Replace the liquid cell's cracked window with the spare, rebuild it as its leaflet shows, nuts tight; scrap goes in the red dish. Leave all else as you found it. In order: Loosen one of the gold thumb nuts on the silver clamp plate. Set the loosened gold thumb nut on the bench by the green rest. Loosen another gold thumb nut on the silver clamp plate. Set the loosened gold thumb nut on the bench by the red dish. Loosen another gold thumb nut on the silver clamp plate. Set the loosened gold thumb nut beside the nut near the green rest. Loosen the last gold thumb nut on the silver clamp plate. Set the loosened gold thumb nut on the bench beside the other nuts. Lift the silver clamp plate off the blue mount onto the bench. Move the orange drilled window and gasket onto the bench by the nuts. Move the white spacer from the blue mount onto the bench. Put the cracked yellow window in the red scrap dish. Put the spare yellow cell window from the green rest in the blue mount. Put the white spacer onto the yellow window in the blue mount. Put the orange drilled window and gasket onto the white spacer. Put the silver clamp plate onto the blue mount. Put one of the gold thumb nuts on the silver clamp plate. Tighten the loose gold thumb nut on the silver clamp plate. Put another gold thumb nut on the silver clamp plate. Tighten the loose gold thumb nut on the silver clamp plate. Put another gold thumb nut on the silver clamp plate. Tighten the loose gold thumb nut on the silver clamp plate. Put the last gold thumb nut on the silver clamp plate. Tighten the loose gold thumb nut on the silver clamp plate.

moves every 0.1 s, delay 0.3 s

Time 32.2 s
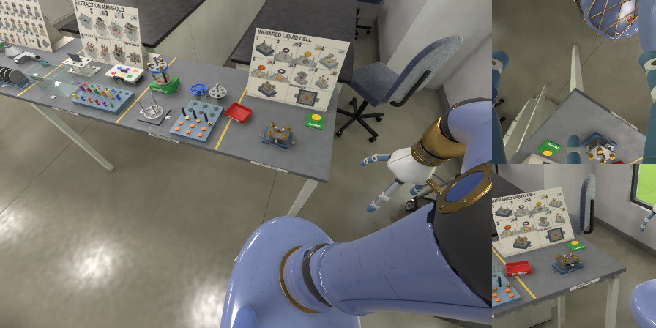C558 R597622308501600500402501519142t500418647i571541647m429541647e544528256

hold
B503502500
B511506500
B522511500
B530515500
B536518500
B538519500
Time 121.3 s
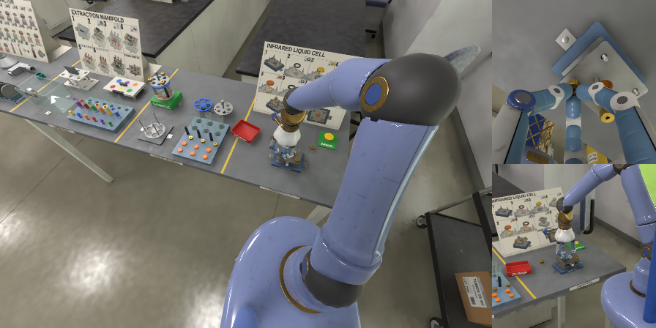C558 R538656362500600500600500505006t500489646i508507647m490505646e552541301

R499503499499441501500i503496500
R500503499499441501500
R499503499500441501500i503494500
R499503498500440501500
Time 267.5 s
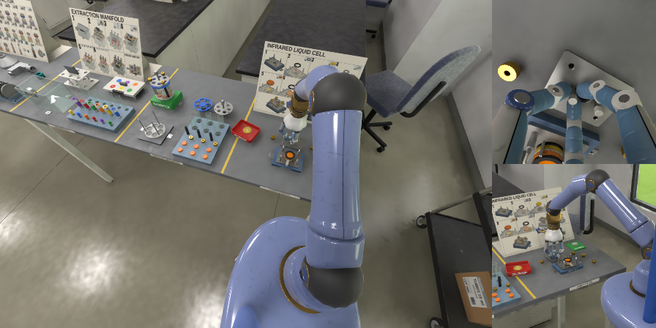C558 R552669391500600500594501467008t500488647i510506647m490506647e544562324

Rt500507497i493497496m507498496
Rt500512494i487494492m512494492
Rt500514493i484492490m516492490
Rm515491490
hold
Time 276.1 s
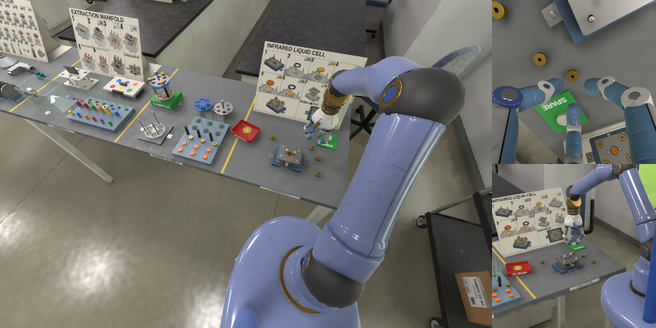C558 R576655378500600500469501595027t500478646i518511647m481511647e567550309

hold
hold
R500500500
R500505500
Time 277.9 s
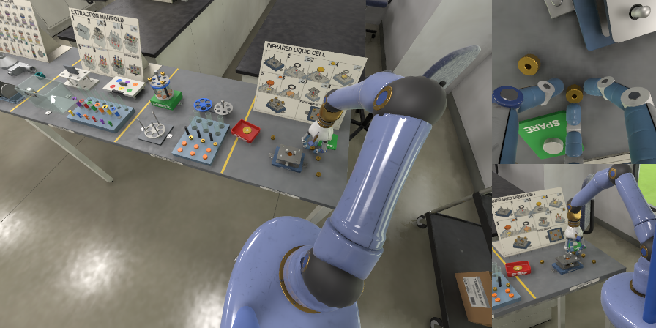C558 R577670379500600500461500592026t500479646i518510647m482510647e570558315

Rt500504500i499500499m501500499
Rt500502499i495497497m505497497
Rt500506497i490494494m510494494
Rt500510494i485491491m515491491
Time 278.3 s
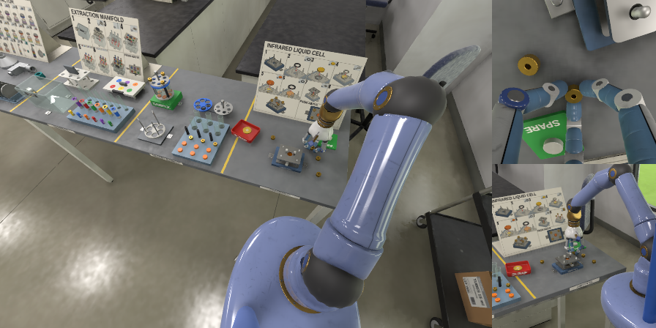C558 R577670379500600500461500592016t500484647i513508648m487508648e570558315

hold
Rm514493492
hold
Rt500509496
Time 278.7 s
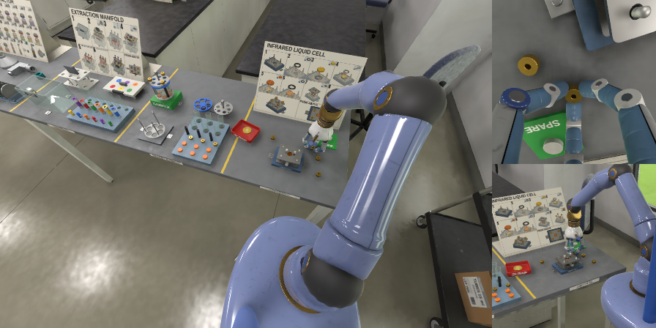C558 R577670379500600500461500592014t500485646i513507646m488507646e571558315

hold
hold
R500490500
R500479500
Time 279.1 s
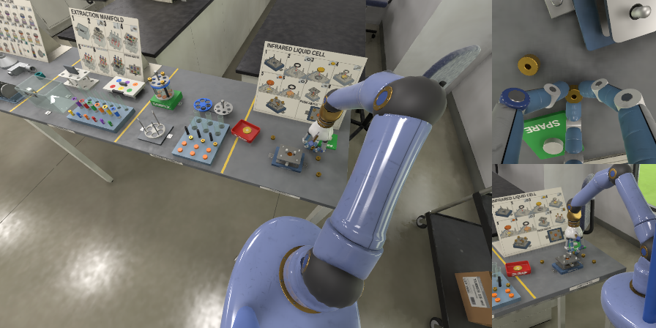C558 R577670379500600500461500592013t500485646i513507646m488506646e571558315

R500462500500499500500
R499452500500494501500
R493462496500475501500
R487479492499455500500m514494493
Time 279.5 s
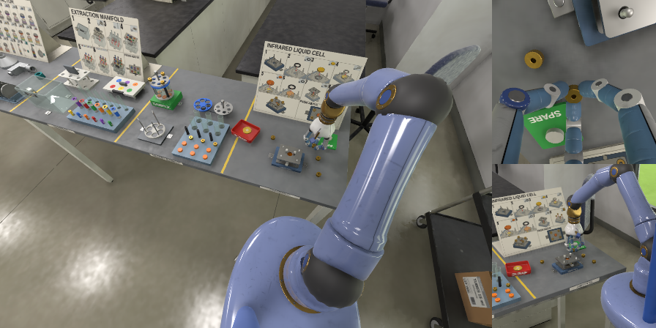C558 R576664379500600500461500592013t500485646i513507646m488506646e570556314

R485491491499447500500
R485497491500445501500
R484499490500444501500e512499492
R484499491501444501500
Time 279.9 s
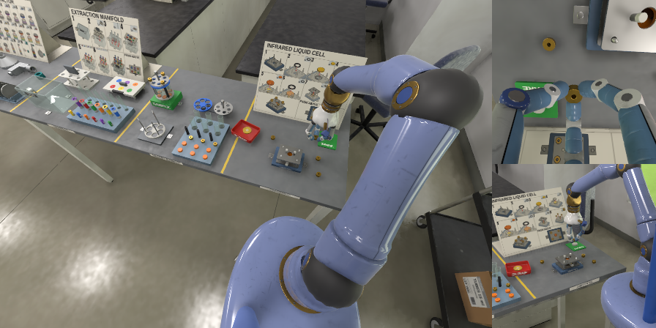C558 R573650377500600500423500564013t500485646i513507646m488507646e569549306

R485500491501445501500
R485500490500445501500
R485500491500445501500
R485502491501447501500
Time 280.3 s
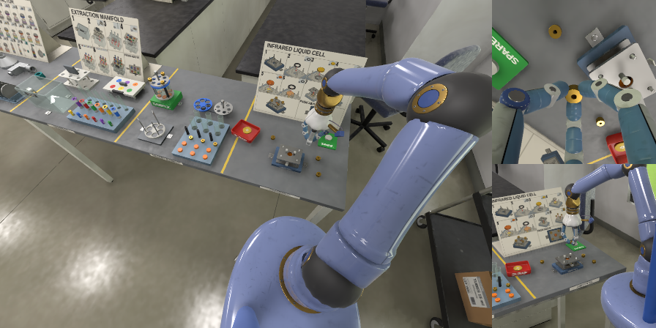C558 R566650373500600500401500484013t500485646i513507646m488507646e574548303

R489509493501460500500
R493515496500476500500
R497511499500489501500
R499504499
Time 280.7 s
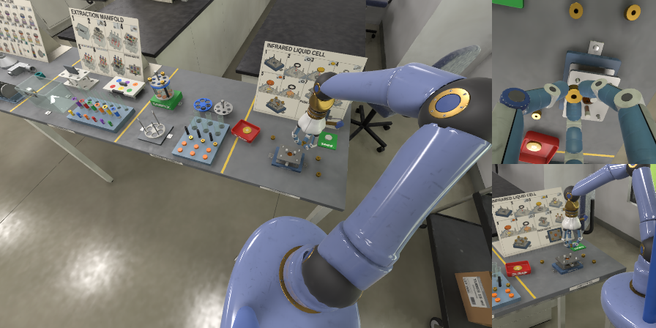C558 R559651369500600500443500418013t500485646i513507646m488507646e578549301

hold
hold
hold
R501501500500500499500
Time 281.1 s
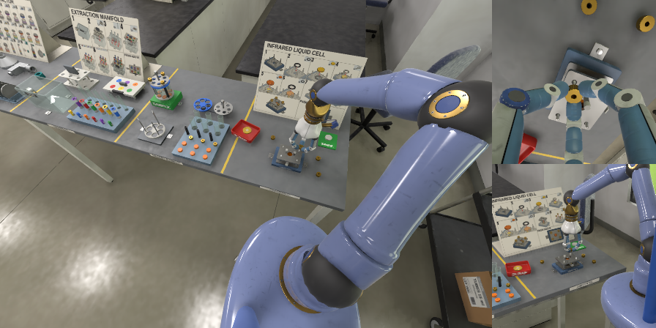C558 R558655368499600500457499410013t500485646i513507646m488507646e580551302

R501502500
R501503500
R500505500
R500505500
R500504500
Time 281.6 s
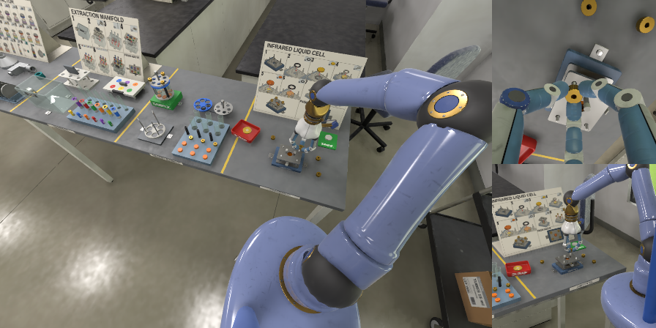C558 R558655368500600500456500410013t500485646i513507646m488507646e580551302

R500503500
R500504500
hold
hold
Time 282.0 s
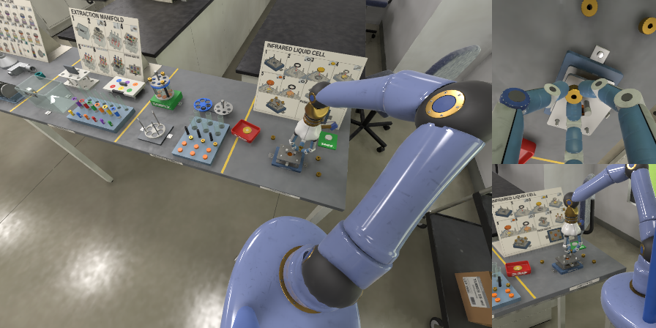C558 R558657368500600500456500410013t500485646i513507646m488507646e580552303

hold
R501500500500517499500
R501500500500535499500
R501500500500541500500
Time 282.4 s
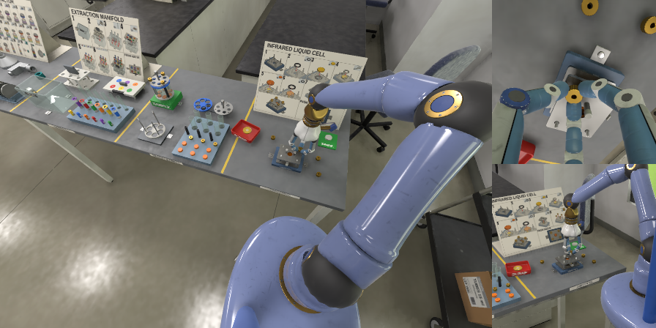C558 R558658368500600500456500410013t500485646i513507646m488507646e580552304

R502500500500541500500
R501499500499541500500i485493492
R501500500499538500500
R501500500500524499500
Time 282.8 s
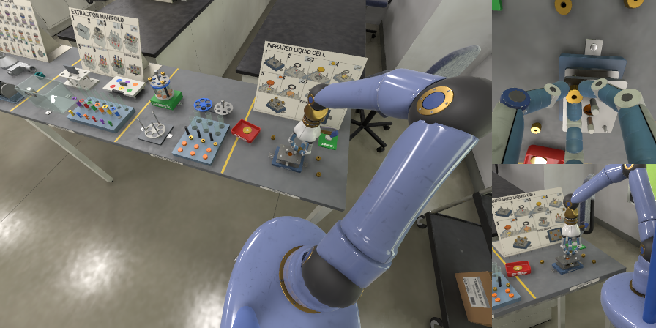C558 R558658368500600500424500435013t500485646i513507646m488508647e576550304

hold
R501500500500501500500
hold
Rt500506497i489494495m511495495
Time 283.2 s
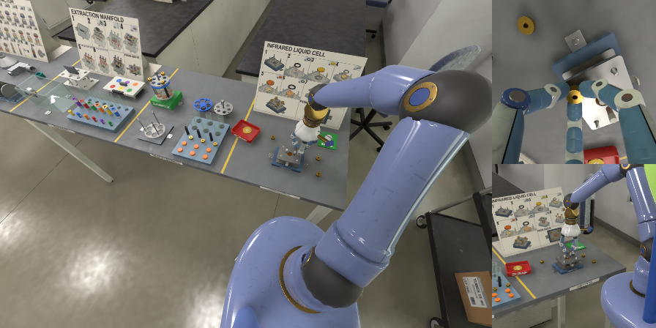C558 R558658369500600500402500481013t500486646i513507646m488508647e571548304

Rt500502499i496498498m504498498
Rt500499500i501500500m499500500
Rt500498500i501500500m499500500
Rt500498500i501501500m499500500
Rt500497500i502501500m498501500
Ri503501499m497501499
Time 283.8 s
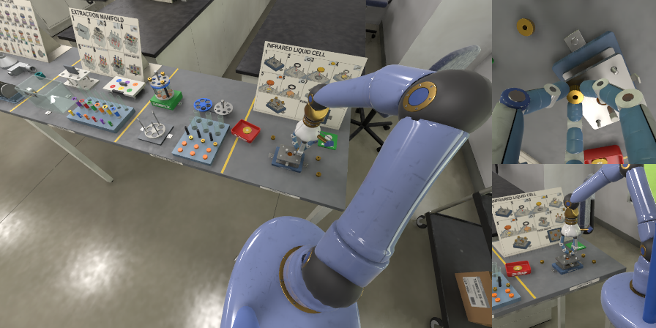C558 R558658369500600500402500482016t500485646i514508647m487509647e571548304

Ri502501499
Rt500499500m497501499
Rt500499500i501501500m498501500
R500499500t500498500
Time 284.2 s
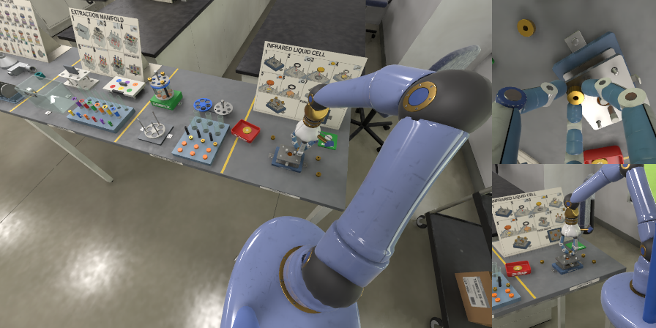C558 R558658368500600500402500482021t500482646i516509647m484510647e571548304

R500497500t500498501
R500494500
R499489500
R499486499
R500490499
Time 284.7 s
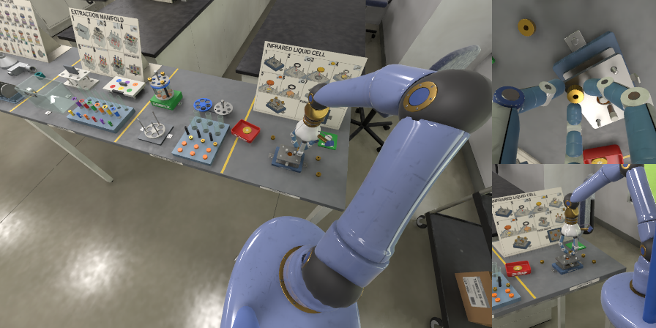C558 R558658368500600500402500482025t500480646i517510646m482510646e571548304

R500497500
hold
R500500500
R500500499500498500500t500503500i498499500m502499500
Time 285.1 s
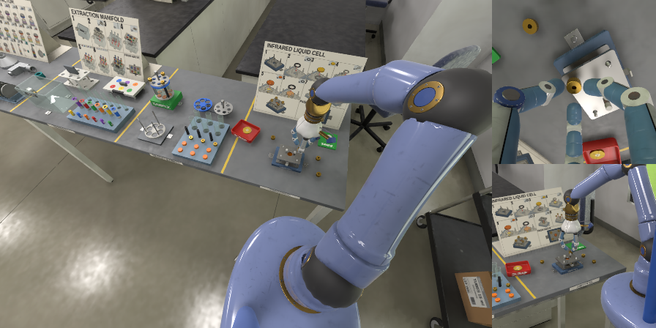C558 R558653368500600500402500482025t500479647i518510646m482510646e570546302

R500500500500486500500t500505500i493496500m507496500
R500500500500472500500t500505500i492495500m508495500
R500500500500466501500t500505500i496497500m504497500
R500500499500465501500t500505500i496498500m504498500
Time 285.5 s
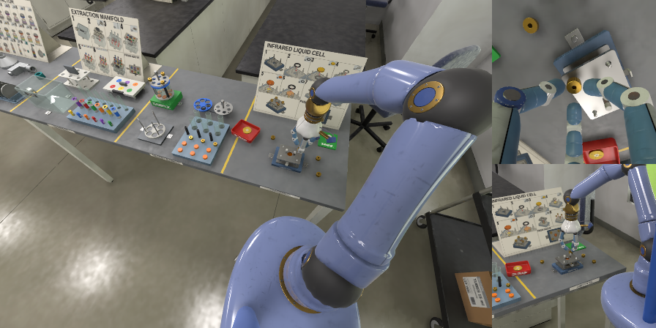C558 R558653368500600500403500478023t500481647i517510646m483510646e570546302

R500500500501466500500t500503498i496498498m504498498
R500500500501466500500t500511494i485491491m515491491
R500500500500466500500t500503499i496498498m504498498
R500501500500468500500t500509497i490494494m510494494e514508500
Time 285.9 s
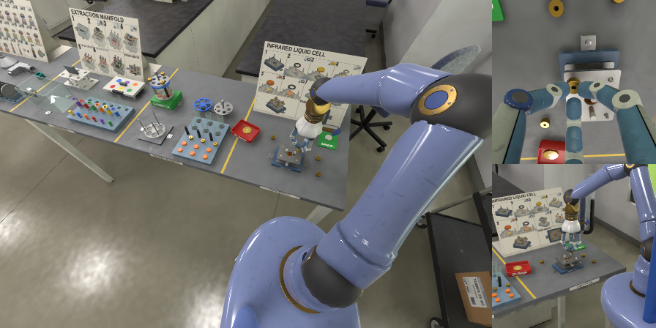C558 R558653368500600500426500433009t500487647i511506647m489506647e574548302

R500501500500481500500t500502500i497499499m503499499
R500500500500494501500t500498502i503502502m497502502
Rt500499500i500500501m500500501
R500500499500500500500t500499501i502502502m498502502
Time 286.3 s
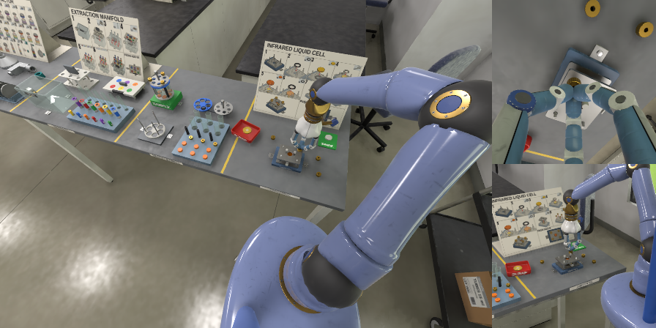C558 R558654368500600500466500406000t500492645i506503644m494503644e579550302

hold
R500505500t500499501
R500509500500504500500
R500507500500525499500
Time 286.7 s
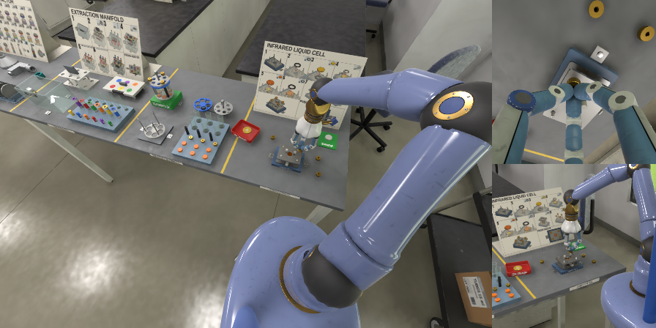C558 R558654368500600500468500405003t500490646i508504646m492504646e581551302

R500505500500547499500
R501505501499557500500
R501505501499559500500i501502501m499500501
R501505500499559499500
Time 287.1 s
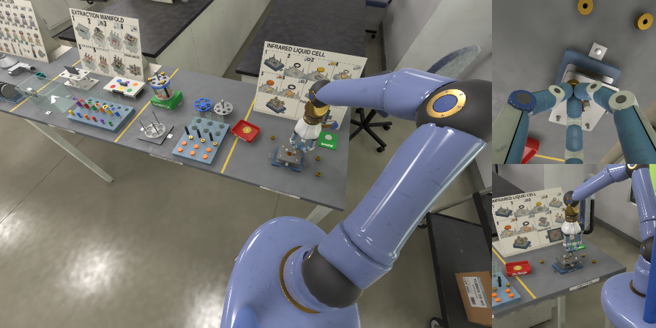C558 R558655368500600500445500417004t500490647i508504646m492505646e579551303

R501505500499558499500i502502501m498500501
R501505500499558499500i502503501
R501505500499559499500i502503502
R501505499499559500500
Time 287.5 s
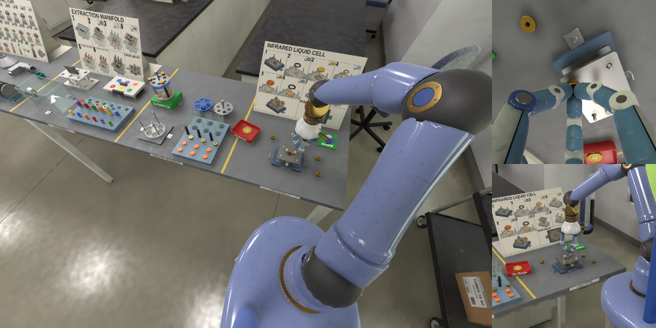C558 R558655369500600500401500489004t500489647i508504646m492505646e571547303

R501505499499559500500i502503502m497500502
R501505499499559499500
R501505499499558499500
R501505499499558500500i503503502m497499502
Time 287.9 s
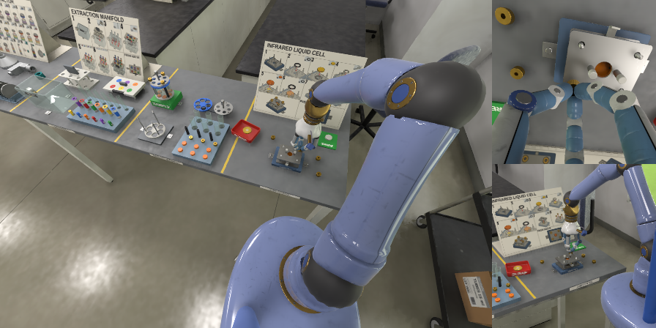C558 R558655369500600501429499571004t500489647i508505646m492506646e564545303

R501505499499559500500i503503503m496499503
R500505499499559500500
R500505499499558500500i503504503
R500506500499558500500
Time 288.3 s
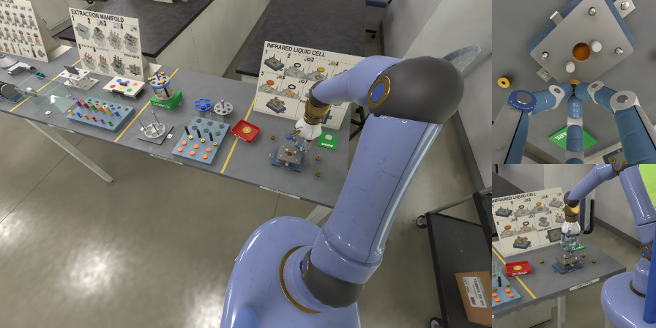C558 R558655369500600501510499600004t500489647i509505646m492506646e557544304

R500506500499559500500m495499502e489502505
R500506500499559500500m494499502e489502504
R500506500499559500500e487502504
R500506500499559499500i504506503m494500503e486503504
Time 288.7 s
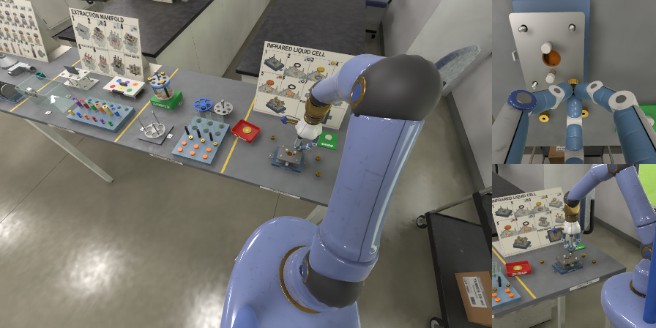C558 R558655369500600500583500556004t500489647i508504646m492505646e550543305

R499506500499558499500
R500506500500558500500
R500506500500559500500i505506503m495501503
R500506500500559500500i506506503
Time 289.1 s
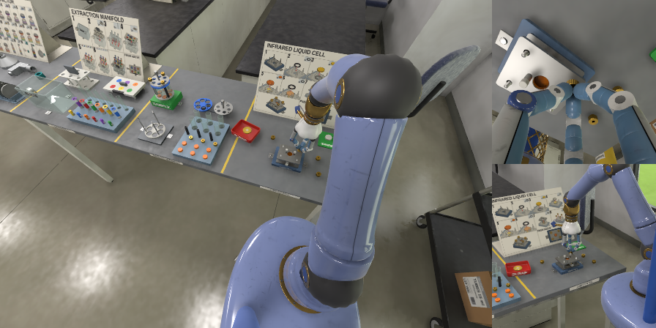C558 R558655369500600500596500471003t500489647i508504646m491504646e545544306

R500505501500555499500
R500501501500534499500i506506503
R500497502500508500500i501500500m494501503
R500497501500478500500i497496498m495501502
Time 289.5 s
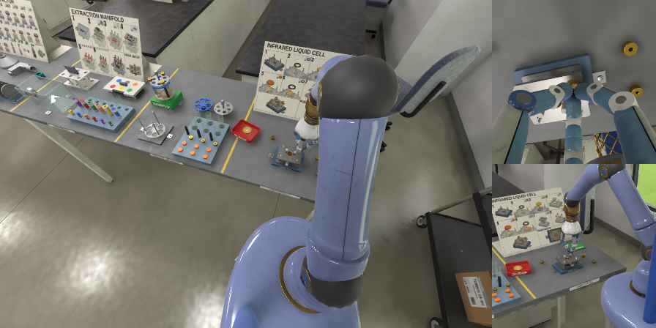C558 R558655368500600500538500408005t500489647i508506647m491505647e539544306

R500498500500454500500m499501500
R500499500500444500500m503500498
R500500500500442500500m504500498
R500500499500442501500
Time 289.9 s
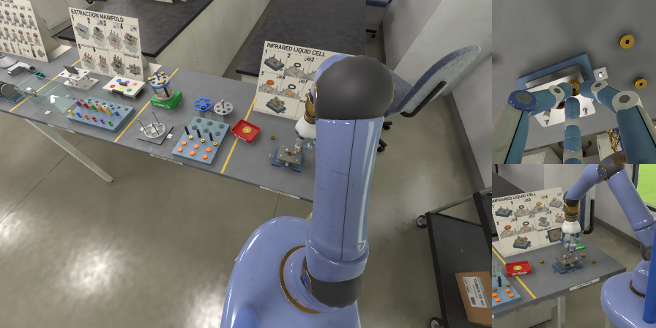C558 R558654368500600500544500410010t500489647i511507648m486506649e537544306

R500500500500442501500
R500500500501443501500
R500500500501443501500
R500499500500442501500
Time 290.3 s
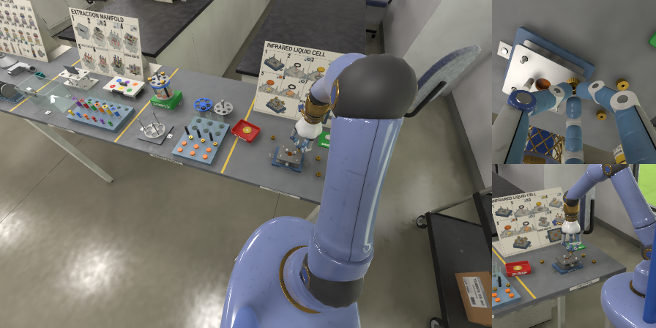C558 R558654368500600500597499477007t500489647i510506647m490506647e543543305

R500500500500442500500
R500500500500443500500
R500500500500443501500
R500500500500443501500
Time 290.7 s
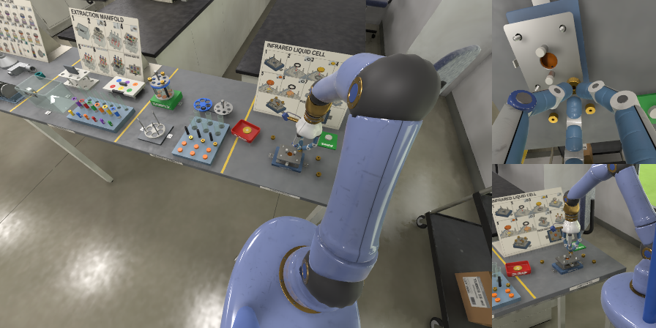C558 R558654368500600500579500561007t500489647i510506647m490506647e549543304

R500500500500442501500
R500500500500442501500
R500500500501443500500
R499500500501443500500
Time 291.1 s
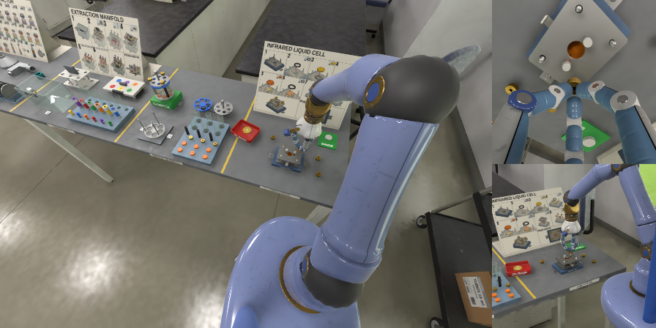C558 R558654368500600500503500600007t500489647i510506647m490506647e555543303

R499500499500443501500
R500500500500442501500
R501500500500442500500e519504499
R500499500501443500500
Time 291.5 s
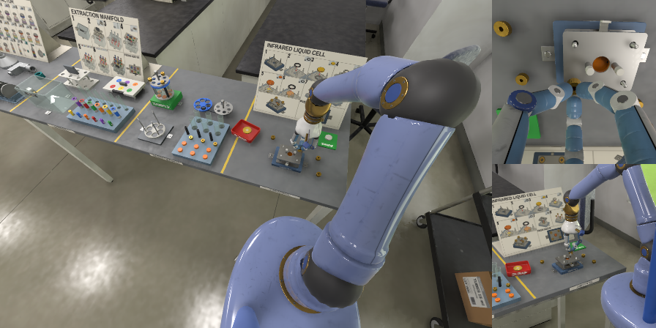C558 R558654368500600500425500566007t500489647i510506647m490506647e561544303

R500500500501443501500
R500500499500442500500
R500500500500442500500
R500500500501442501500
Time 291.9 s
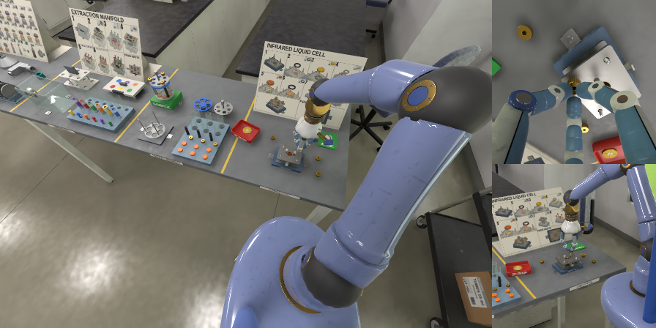C558 R558654368500600500401500483007t500489647i510506647m490506647e569546302

R500501500501447501500
R500504500501467500500
R500508500500489500500
R499506499
